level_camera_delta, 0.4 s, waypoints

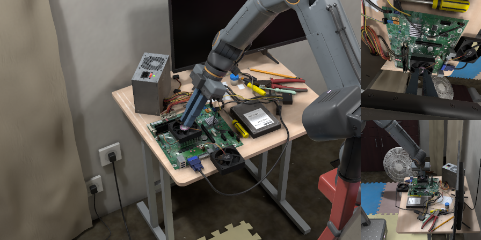R -27 1228 1370, -47 86 -21, 42 1 -91, 14. Camera 1312, -3 67 74, 100 4 0

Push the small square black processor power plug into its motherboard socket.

R500504499500500499491
